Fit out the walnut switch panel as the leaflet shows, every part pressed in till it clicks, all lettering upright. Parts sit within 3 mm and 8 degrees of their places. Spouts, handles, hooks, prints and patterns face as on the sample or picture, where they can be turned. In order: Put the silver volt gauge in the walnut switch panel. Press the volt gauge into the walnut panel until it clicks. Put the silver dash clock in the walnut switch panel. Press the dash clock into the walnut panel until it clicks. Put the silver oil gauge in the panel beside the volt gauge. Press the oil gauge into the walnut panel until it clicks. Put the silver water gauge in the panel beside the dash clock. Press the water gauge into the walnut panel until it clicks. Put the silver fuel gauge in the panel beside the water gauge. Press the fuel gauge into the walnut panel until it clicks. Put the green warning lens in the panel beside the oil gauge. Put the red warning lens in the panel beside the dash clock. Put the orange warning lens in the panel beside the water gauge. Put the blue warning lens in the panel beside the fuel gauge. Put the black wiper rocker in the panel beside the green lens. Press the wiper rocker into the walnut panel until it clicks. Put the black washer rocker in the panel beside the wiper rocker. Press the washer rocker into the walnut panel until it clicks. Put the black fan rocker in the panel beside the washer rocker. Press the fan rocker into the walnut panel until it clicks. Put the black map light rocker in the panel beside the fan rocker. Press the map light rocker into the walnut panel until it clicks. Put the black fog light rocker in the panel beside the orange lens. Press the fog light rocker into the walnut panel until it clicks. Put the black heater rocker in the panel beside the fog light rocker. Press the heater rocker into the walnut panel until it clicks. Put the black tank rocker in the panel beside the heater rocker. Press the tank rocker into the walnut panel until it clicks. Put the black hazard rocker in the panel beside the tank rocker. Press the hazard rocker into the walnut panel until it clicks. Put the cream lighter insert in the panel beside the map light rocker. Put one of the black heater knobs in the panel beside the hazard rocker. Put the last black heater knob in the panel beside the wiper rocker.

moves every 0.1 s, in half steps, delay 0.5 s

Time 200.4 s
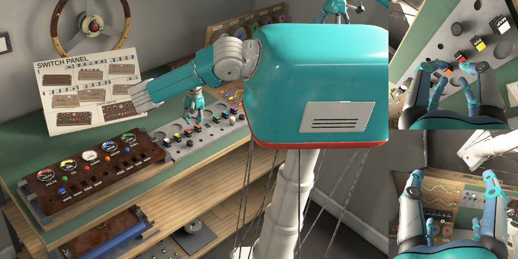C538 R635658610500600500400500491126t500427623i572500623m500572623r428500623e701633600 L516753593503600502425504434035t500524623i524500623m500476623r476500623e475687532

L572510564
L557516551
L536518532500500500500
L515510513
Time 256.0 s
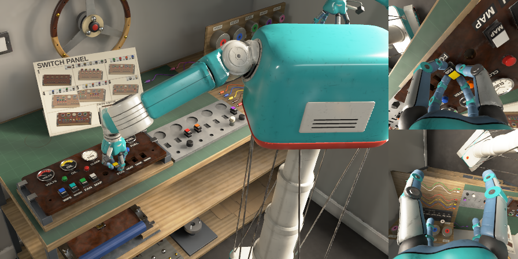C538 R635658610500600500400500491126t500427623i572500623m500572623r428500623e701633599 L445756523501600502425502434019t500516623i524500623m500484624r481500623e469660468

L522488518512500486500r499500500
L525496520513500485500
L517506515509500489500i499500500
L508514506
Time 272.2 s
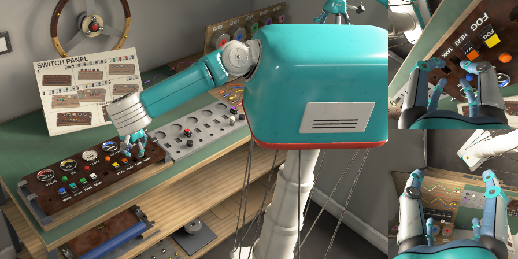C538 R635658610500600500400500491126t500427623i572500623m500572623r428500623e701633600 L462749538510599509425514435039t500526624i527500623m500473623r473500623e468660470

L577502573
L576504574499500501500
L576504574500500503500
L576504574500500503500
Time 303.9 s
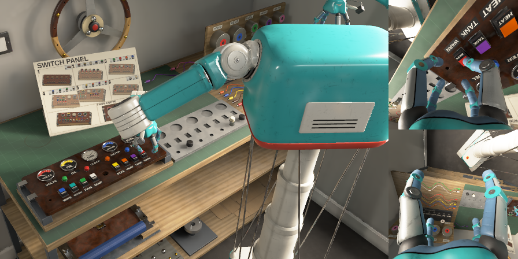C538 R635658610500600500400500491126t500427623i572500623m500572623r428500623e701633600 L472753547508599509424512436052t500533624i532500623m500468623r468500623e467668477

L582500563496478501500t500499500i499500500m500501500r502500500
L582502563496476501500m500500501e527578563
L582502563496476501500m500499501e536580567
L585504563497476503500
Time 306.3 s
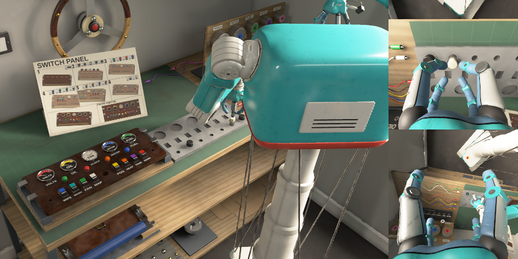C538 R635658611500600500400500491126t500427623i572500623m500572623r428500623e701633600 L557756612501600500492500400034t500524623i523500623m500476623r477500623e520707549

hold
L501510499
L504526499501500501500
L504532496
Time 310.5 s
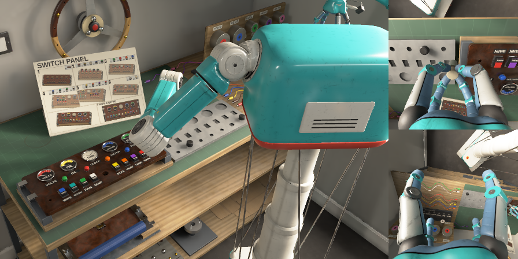C538 R635658610500600500400500491126t500427623i572500623m500572623r428500623e701633600 L489742558501600501492502400016t500514623i516500623m500485623r486500623e479692487

L418498437e507468461
L420500436i479500488m501521488r519500489e508474468
L420500436m501521488e505476473
L418502437500500500500m501521488
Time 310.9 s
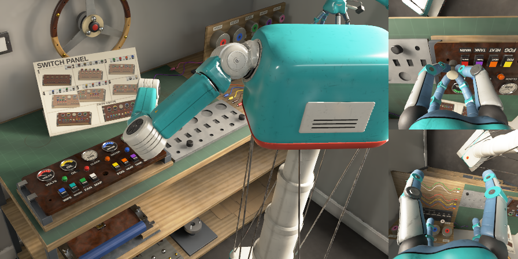C538 R635658610500600500400500491126t500427623i572500623m500572623r428500623e701633600 L471742543501600502492502400016t500514623i516500623m500485623r486500623e477681472

L422504438m501521488
L436512450m501521488
L454520463m501521488
L478516482m502521488
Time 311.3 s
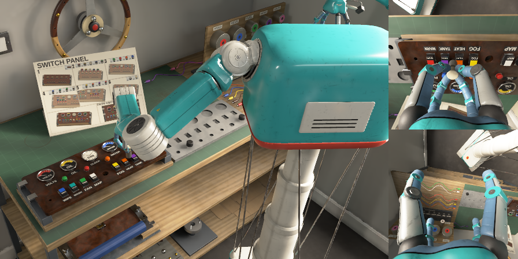C538 R635658610500600500400500491126t500427623i572500623m500572623r428500623e701633600 L453743529501600502493502400016t500514623i515500623m500485623r486500623e479674463

L494508494m502521488
L500502500m502521488
L500502500m502521488
Lm502521488
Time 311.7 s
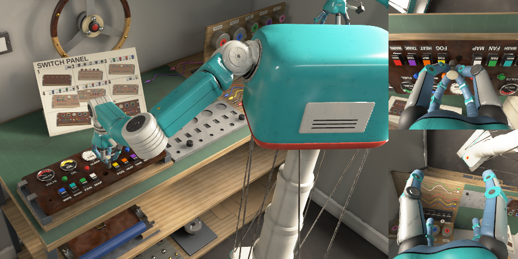C538 R635658610500600500400500491126t500427623i572500623m500572623r428500623e701633600 L438745517501600502493502400016t500514623i515500623m500485623r486500623e479670460

Lm502521488
Lm502521488
Lm502521488
L501498499m502521488
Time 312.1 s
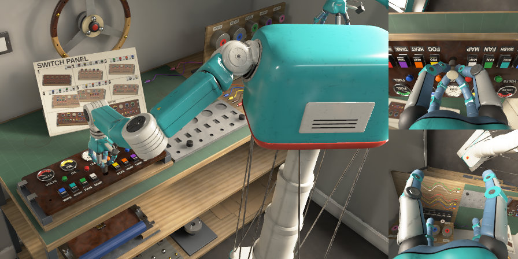C538 R635658610500600500400500491126t500427623i572500623m500572623r428500623e701633600 L436747516501600502492502400016t500514623i515500623m500485623r486500623e479671461

L503498494m502521488
L503500492503500500500m502521488
L503502494m502521488
L503504497m502521488
L501506499m502521488
L500506500m502521488
L500508500m502521488
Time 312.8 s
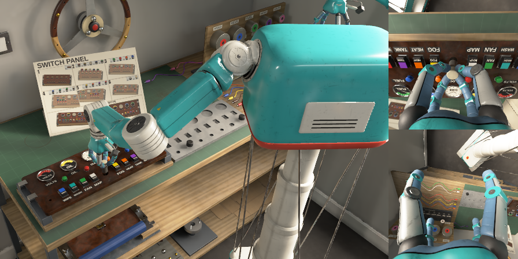C538 R635658610500600500400500491126t500427623i572500623m500572623r428500623e701633600 L437747515501600502493502400016t500514623i515500623m500485623r486500623e479671460

L500508500m502521488
L500504500m502521488
Lm502521488
Lm502521488
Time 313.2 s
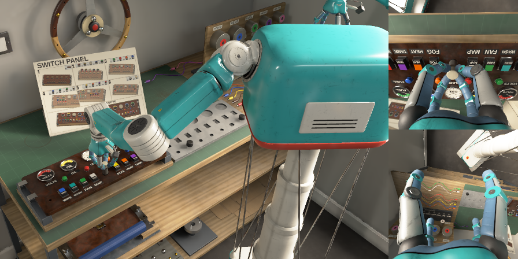C538 R635658610500600500400500491126t500427623i572500623m500572623r428500623e701633600 L437749515501600503492503400016t500514623i515500623m500485623r486500623e480671460

Li479501487m502521488
Lt501484491i475500484m502524484r522501486
L500506500t501479486i469500477m502531477r529500479
L500516500t501478486i468500476m502532476r530500478
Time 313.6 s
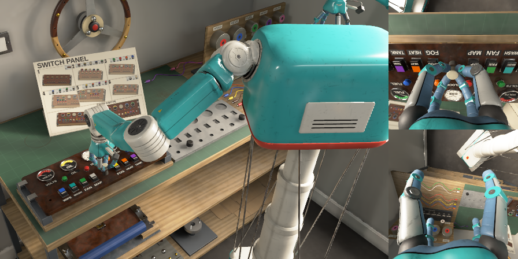C538 R635658610500600500400500491126t500427623i572500623m500572623r428500623e701633600 L437751515501600503493503400016t500514623i515500623m500485623r486500623e480672460

L501522499m502532476
L501522499m502532477
L500522500m502532477
L500520500m502532477
L501518499t501478486m502531477
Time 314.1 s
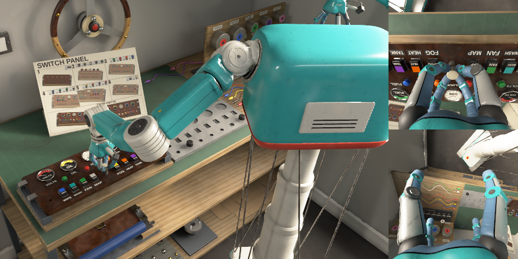C538 R635658610500600500400500491126t500427623i572500623m500572623r428500623e701633600 L437751515501600503492503400016t500514622i515500622m500485623r486500623e480673461

L499524499m502531477
Li469500478r531500477
L500520497
L501510499
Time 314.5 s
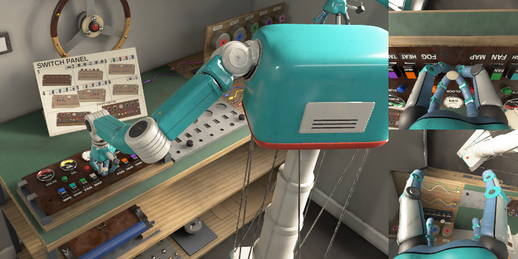C538 R635658610500600500400500491126t500427623i572500623m500572623r428500623e701633600 L437756515501600503492503400015t500514622i515500622m500485622r486500622e480675462

L501500499
L501498499
hold
hold
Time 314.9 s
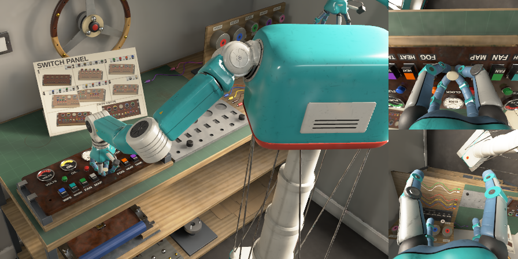C538 R635658610499600500400499491126t500427623i572500623m500572623r428500623e701633600 L437757515500600503492503400015t500514622i515500622m500486622r487500622e480676463

L501496499
L501492499
hold
hold
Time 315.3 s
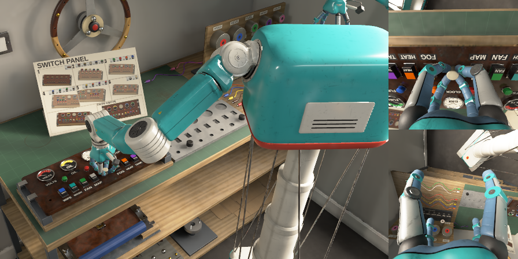C538 R635658610500600500400500491126t500427623i572500623m500572623r428500623e701633600 L437756515501600503492503400015t500514622i515500622m500485622r486500622e480675462

hold
L500494500t500488493i483500490m500518490r517500490
L500496500t500500499i499500500m500501500r501500500
Lt500501500i501500500m500499500r499500500
L501494499t500502500i502500500m500498500r498500500
L506476503t500503499i503500499m500497499r497500499
L517458512t500508500i508500500m500493500r492500500
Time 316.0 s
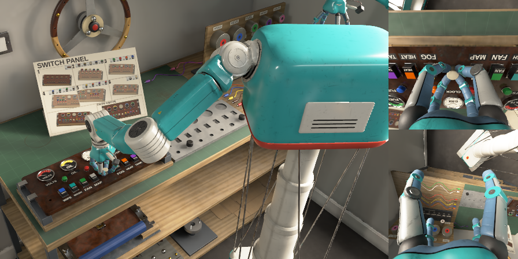C538 R634658610500600500400500491126t500427623i572500623m500572623r428500623e701633600 L437756515501600503492503400015t500514622i515500622m500485622r486500622e480675462

L544464530t500508500i507500500m500493500r491500499
L567480547i505500501r494500501
L578490556499500499500
L580494559
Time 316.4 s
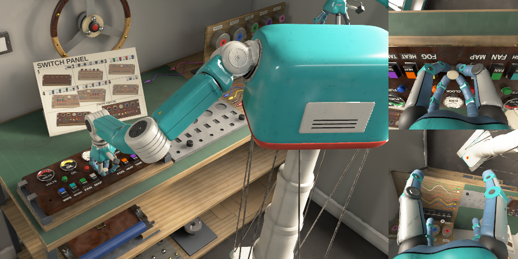C538 R634658610500600500400500491126t500427623i572500623m500572623r428500623e701633600 L437755515501600503493503400021t500517623i517500623m500482623r483500623e480675462

L580496559i501500500
L580498559500500500500m500499500e505536528
L580498559e506542533
L580498559
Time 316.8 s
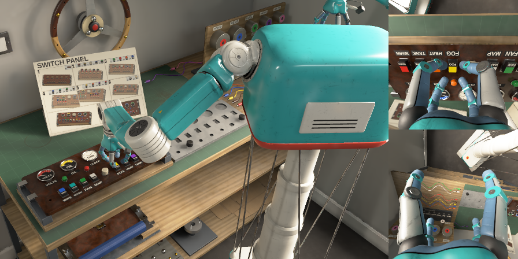C538 R635658610500600500400500491126t500427623i572500623m500572623r428500623e701633600 L448749523501600503492503400036t500525623i524500623m500476623r475500623e480673460

L579498557
L578496559
L578498559
L579500557499498499500
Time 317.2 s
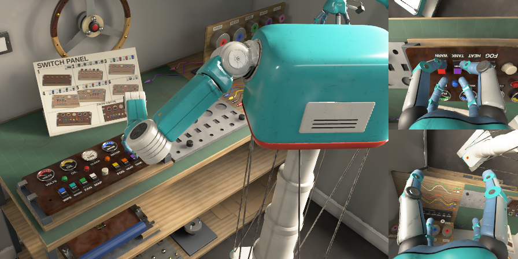C538 R635658610500600500400500491126t500427623i572500623m500572623r428500623e701633600 L466749536501600502492502400037t500525623i525500623m500475623r475500624e481679465

L579508557
L576516557500500500500
L575526556
L571534551
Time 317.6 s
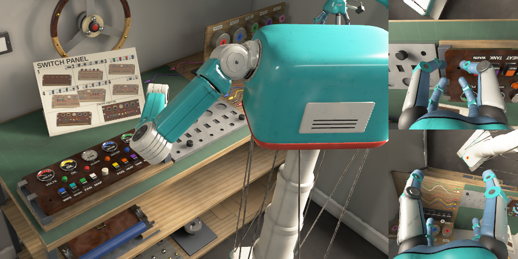C538 R635658610500600500400500491126t500427623i572500623m500572623r428500623e701633600 L483749550501600502492502400038t500525623i525500623m500475623r475500624e481688475

L560538543500500500500
L544532532
L524520516500500500500
L506508503
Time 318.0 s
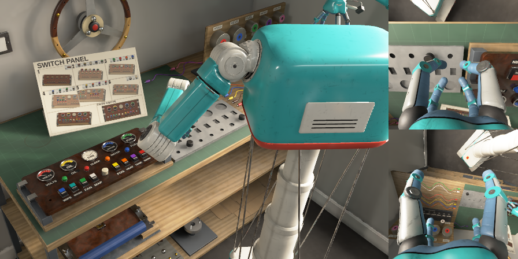C538 R635658611500600500400500491126t500427623i572500623m500572623r428500623e701633600 L500752563501600501493501400038t500525623i525500623m500475623r475500624e485698489

L499502499
L500502497
hold
hold
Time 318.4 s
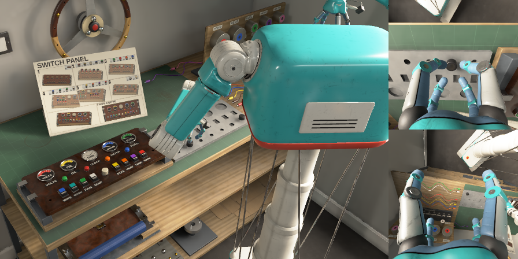C538 R635658611500600500400500491126t500427623i572500623m500572623r428500623e701633600 L512760572501600501493501400038t500525623i525500623m500475623r475500624e492706500

hold
L497514503
L494528506499500501500
L496530507
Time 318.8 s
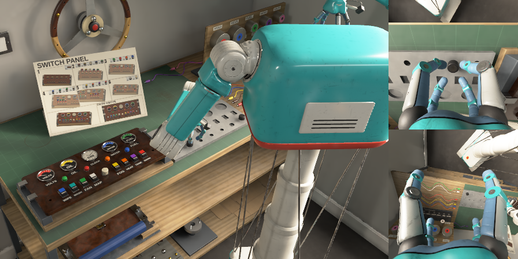C538 R635658610500600500400500491126t500427623i572500623m500572623r428500623e701633600 L512761572501600501493501400038t500525623i525500623m500475623r475500624e493707501

L498526504
L500514500
hold
hold
hold
